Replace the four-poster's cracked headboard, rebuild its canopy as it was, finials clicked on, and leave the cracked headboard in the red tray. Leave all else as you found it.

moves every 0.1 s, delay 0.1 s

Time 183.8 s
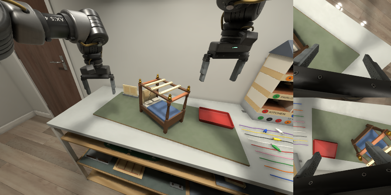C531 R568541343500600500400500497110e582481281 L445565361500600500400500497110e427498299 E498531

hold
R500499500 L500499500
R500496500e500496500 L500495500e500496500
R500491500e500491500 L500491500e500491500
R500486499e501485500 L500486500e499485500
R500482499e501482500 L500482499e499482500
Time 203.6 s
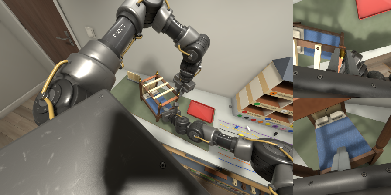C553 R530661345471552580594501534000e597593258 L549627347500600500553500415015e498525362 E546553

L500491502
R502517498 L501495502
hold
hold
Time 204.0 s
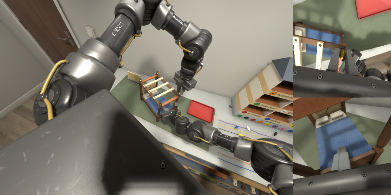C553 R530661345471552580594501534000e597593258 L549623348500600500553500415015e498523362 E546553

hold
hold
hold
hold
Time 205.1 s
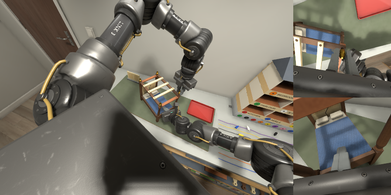C553 R530661345471552580594501534000e597593258 L549621348500600500553500415015e498522361 E546553

L468484513
L452491518
L444497520e444505518
L442501522499500501500
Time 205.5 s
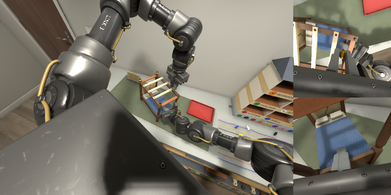C553 R530661345471552580594501534000e597593258 L536615352500600500553500415015e485518365 E546553

L442503522
L442502521
L442501520
L442502521e439507499
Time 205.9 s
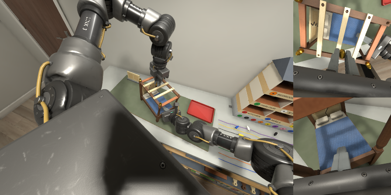C553 R530661345471552580594501534000e597593258 L513616359500600500553500415015e462521370 E546553

L442504522
L444510523
L446517524
L450525526
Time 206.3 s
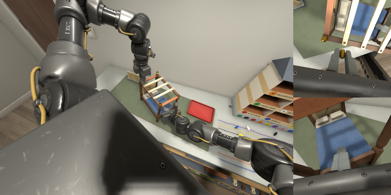C553 R530661345471552580594501534000e597593258 L491618366500600499553500415015e438526369 E546553

L455533527
L461540527500500501500e468533493
L466545527e474536494
L469548527e480536495
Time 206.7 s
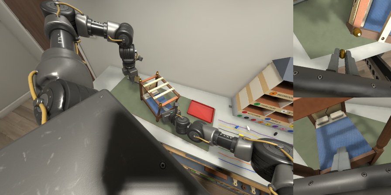C553 R530661345471552580594501534000e597593258 L474630375499600499553499415015e421537366 E546553

L470549527e486531496
L470549527e489526496
L469550527e493522497
Re496504501 L471549527501500500500e496521498
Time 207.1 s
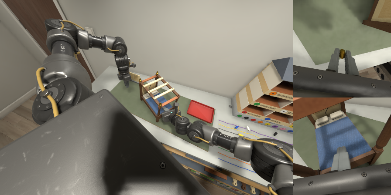C553 R530661345471552580594501534000e597593258 L461648385499600499553500415015e415550364 E546553

L471549527e502520500
L473550525
L475551523
L482546518
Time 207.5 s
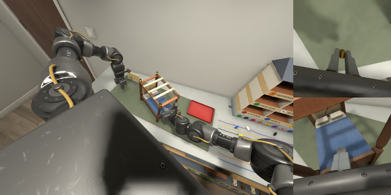C553 R530662345471552580594501534000e597593258 L449668394498600499553500415015e415558364 E546553

L490539512
L498528506
L501518503
hold
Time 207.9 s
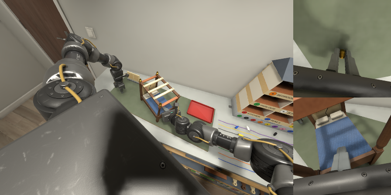C553 R530662345471552580594501534000e597593258 L445681397498600500553500415015e421565366 E546553

L501504501
hold
hold
L502503501499500500520
hold
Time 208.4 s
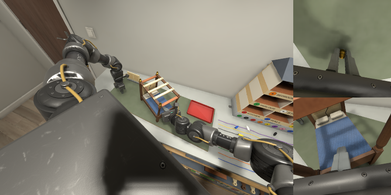C553 R530662345471552580594501534000e597593258 L445682398499600500553501415015e421566366 E546553

hold
hold
hold
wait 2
L501496502
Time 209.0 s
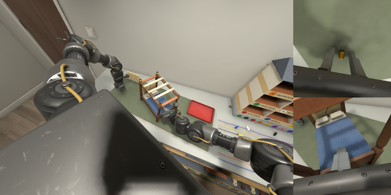C553 R530662345471552580594501534000e597593258 L445682397499600499553500415035e421566366 E546553

L501490502
L500482502
L502476501
L510470493
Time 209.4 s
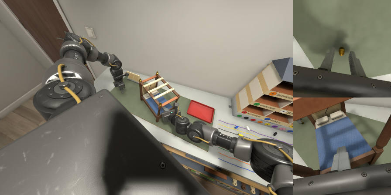C553 R530662345471552580594501534000e597593258 L445677397499600500553500415035e419564365 E546553

L520466484
L529464475
L534465471
L538466468
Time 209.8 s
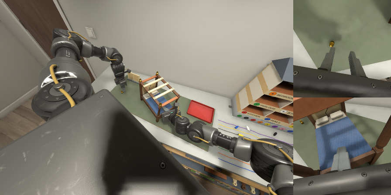C553 R530662345471552580594501534000e597593258 L453663390499600500553500415035e414558363 E546553

L539467468e506488505
L538467468e512486508
L538467468499500500500e516488509
L538466467e521488509
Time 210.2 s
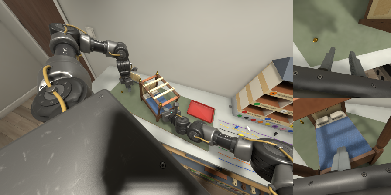C553 R530661345471552580594501534000e597593258 L467649377499600500553501415035e415554364 E546553

L538467467
L539466468e530481513
L538467468e536474513
L538467468e543466511
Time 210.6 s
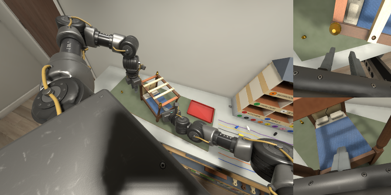C553 R530661345471552580594501534000e597593258 L482635364500600500553500415035e424548368 E546553

L539468467499500500500e548465508
L540472466e552464505
L542475465e557463502
L543481464e562467499
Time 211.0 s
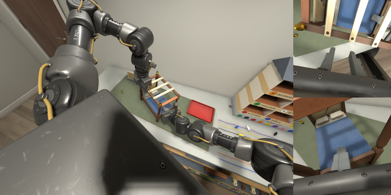C553 R530661345471552580594501534000e597593258 L497623350500600500553501415035e442535372 E546553

L544486463e564475496
L542492463e563483493
L539496467e557489491
L529500476e543494492
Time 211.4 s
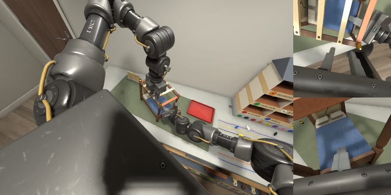C553 R530661345471552580594501534000e597593258 L512617336499600500553501415035e466524371 E546553

L519503487
L509506495
L504508499
hold
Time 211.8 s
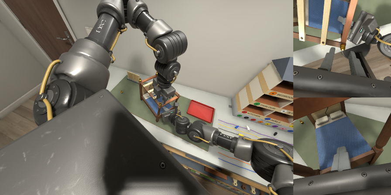C553 R530661345471552580594501534000e597593258 L519618329499600500553500415035e480523368 E546553

hold
hold
L502511503
L502519503
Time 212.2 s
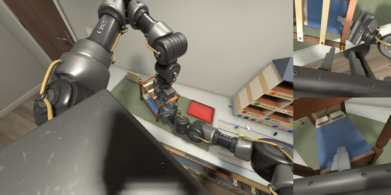C553 R530661345471552580594501534000e597593258 L519619329500600500553500415035e480524368 E546553

L501524503
L501520503
L501513502
L501506502
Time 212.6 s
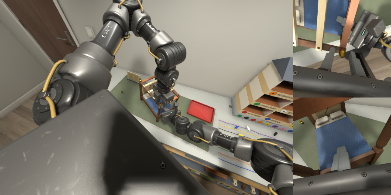C553 R530661345471552580594501534000e597593258 L520627329499600500553500415035e482530369 E546553

hold
L500501503500500500465
hold
hold
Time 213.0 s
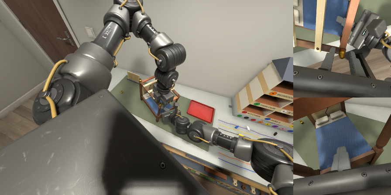C553 R530661345471552580594501534000e597593258 L520627329500600500553500415027e483531370 E546553

L501501502
hold
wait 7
L501498502
L501496502
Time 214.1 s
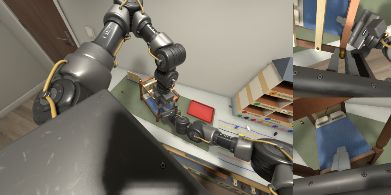C553 R530661345471552580594501534000e597593258 L520627329500600500553500415015e483531370 E546553

L501493502
L501492502
L501493502
L501495503
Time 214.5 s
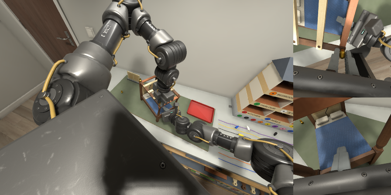C553 R530661345471552580594501534000e597593258 L520624329500600500553500415015e482529369 E546553

hold
L501500503
hold
hold
L500492502
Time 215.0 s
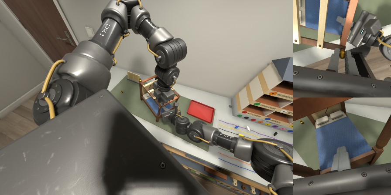C553 R530661345471552580594501534000e597593258 L520623329500600500553500415015e482528369 E546553

L499483505
L490478515e474481500
L479481528e455487504
L468489540e439497507
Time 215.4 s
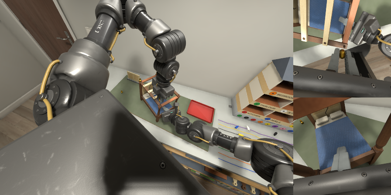C553 R530661345471552580594501534000e597593258 L517617332500600500553500415015e477524369 E546553

L462498547e434508507
L460507549500500500500e434516505
L461515548e440521502
L463524545e447526500
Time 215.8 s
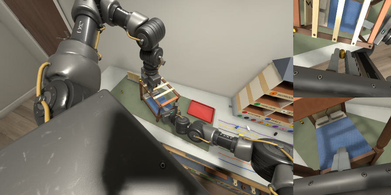C553 R530661345471552580594501534000e598593258 L503616348500600500553499415015e454525371 E546553

L466530543e456528498
L468537541501500500500e462528497
L470540540
L471543538
